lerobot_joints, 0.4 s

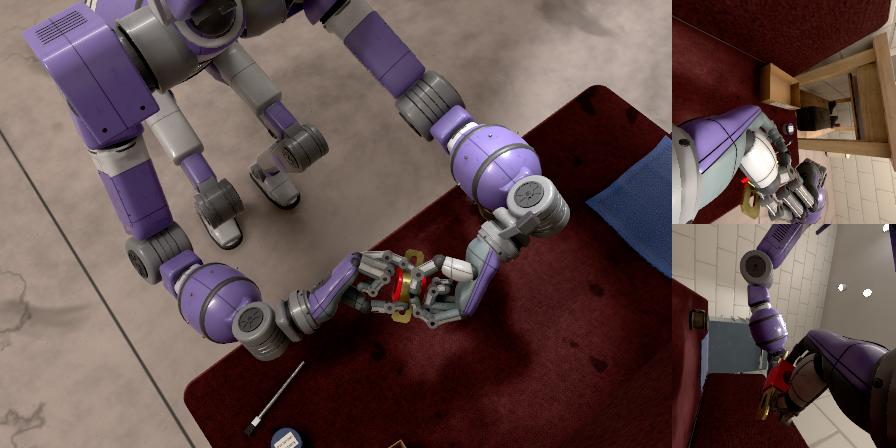R joints 68 13 -12 96 -71 56 54, 644 0 167, 73 66 -14, -48 65 59, 24, tips 16 21 124, 16 75 125, 6 45 63, -10 43 56. L joints 102 12 -22 62 90 -89 55, 664 -14 195, -55 -83 -5, -67 41 62, 0, tips 19 -36 106, 20 -53 108, 7 -45 62, -10 -44 55. Torso joints 53. Camera 859 -232 986, -39 24 -89, 61 79 -6
{"right_j1.pos": 68.1, "right_j2.pos": 13.5, "right_j3.pos": -11.5, "right_j4.pos": 96.4, "right_j5.pos": -70.8, "right_j6.pos": 55.7, "right_j7.pos": 54.1, "right_grip.pos": 25, "right_thumb_x.pos": 15.8, "right_thumb_y.pos": 21.0, "right_thumb_z.pos": 124.4, "right_index_x.pos": 16.1, "right_index_y.pos": 75.4, "right_index_z.pos": 125.1, "right_middle_x.pos": 6.1, "right_middle_y.pos": 44.6, "right_middle_z.pos": 62.8, "right_ring_x.pos": -9.8, "right_ring_y.pos": 43.3, "right_ring_z.pos": 55.9, "left_j1.pos": 102.3, "left_j2.pos": 12.2, "left_j3.pos": -21.5, "left_j4.pos": 62.2, "left_j5.pos": 89.8, "left_j6.pos": -89.4, "left_j7.pos": 55.4, "left_grip.pos": 0, "left_thumb_x.pos": 19.5, "left_thumb_y.pos": -35.8, "left_thumb_z.pos": 106.4, "left_index_x.pos": 19.6, "left_index_y.pos": -52.6, "left_index_z.pos": 108.0, "left_middle_x.pos": 6.7, "left_middle_y.pos": -45.0, "left_middle_z.pos": 62.3, "left_ring_x.pos": -10.0, "left_ring_y.pos": -43.5, "left_ring_z.pos": 55.3, "t1.pos": 53.2}

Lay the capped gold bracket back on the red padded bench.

{"right_j1.pos": 68.1, "right_j2.pos": 13.5, "right_j3.pos": -11.5, "right_j4.pos": 96.5, "right_j5.pos": -70.8, "right_j6.pos": 55.6, "right_j7.pos": 54.2, "right_grip.pos": 9, "right_thumb_x.pos": 14.9, "right_thumb_y.pos": 40.4, "right_thumb_z.pos": 120.1, "right_index_x.pos": 17.5, "right_index_y.pos": 58.5, "right_index_z.pos": 122.1, "right_middle_x.pos": 6.1, "right_middle_y.pos": 44.6, "right_middle_z.pos": 62.7, "right_ring_x.pos": -9.8, "right_ring_y.pos": 43.3, "right_ring_z.pos": 55.9, "left_j1.pos": 101.9, "left_j2.pos": 12.3, "left_j3.pos": -21.5, "left_j4.pos": 62.7, "left_j5.pos": 89.7, "left_j6.pos": -89.3, "left_j7.pos": 55.6, "left_grip.pos": 0, "left_thumb_x.pos": 18.8, "left_thumb_y.pos": -44.1, "left_thumb_z.pos": 102.8, "left_index_x.pos": 21.1, "left_index_y.pos": -42.6, "left_index_z.pos": 100.7, "left_middle_x.pos": 6.7, "left_middle_y.pos": -45.0, "left_middle_z.pos": 62.3, "left_ring_x.pos": -10.0, "left_ring_y.pos": -43.6, "left_ring_z.pos": 55.3, "t1.pos": 53.2}
